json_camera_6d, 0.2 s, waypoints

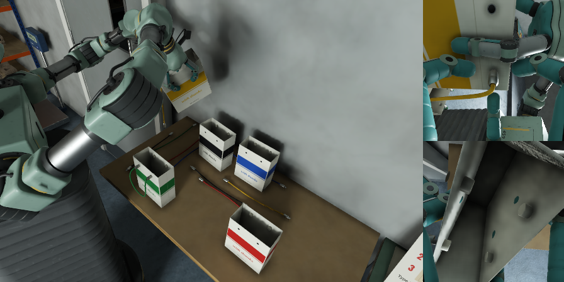R -99 -208 898, 20 40 90, 42 79 -45, 64, tips 0 -50 147, 31 19 145, -25 23 144. L -162 -248 895, 48 79 -39, 26 -55 -79, 48, tips 0 32 133, 28 -16 132, -28 -16 133. Base. Camera 1801, 6 -73 -68
{"right": {"position": [-0.099, -0.208, 0.898], "rotation": [0.884, -0.468, 0.006, 0.421, 0.790, -0.446], "gripper": 0.064, "thumb": [0.000, -0.050, 0.147], "index": [0.031, 0.019, 0.145], "middle": [-0.025, 0.023, 0.144]}, "left": {"position": [-0.162, -0.248, 0.895], "rotation": [0.837, -0.277, 0.472, 0.263, -0.553, -0.790], "gripper": 0.048, "thumb": [0.000, 0.032, 0.133], "index": [0.028, -0.016, 0.132], "middle": [-0.028, -0.016, 0.133]}, "base": [0.000, 0.000, 0.000]}

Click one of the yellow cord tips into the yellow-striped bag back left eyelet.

{"right": {"position": [-0.099, -0.208, 0.898], "rotation": [0.884, -0.468, 0.006, 0.421, 0.790, -0.445], "gripper": 0.050, "thumb": [0.000, -0.037, 0.145], "index": [0.030, 0.011, 0.144], "middle": [-0.026, 0.017, 0.144]}, "left": {"position": [-0.167, -0.255, 0.901], "rotation": [0.836, -0.274, 0.475, 0.269, -0.551, -0.790], "gripper": 0.048, "thumb": [0.000, 0.032, 0.133], "index": [0.027, -0.016, 0.132], "middle": [-0.028, -0.016, 0.132]}, "base": [0.000, 0.000, 0.000]}
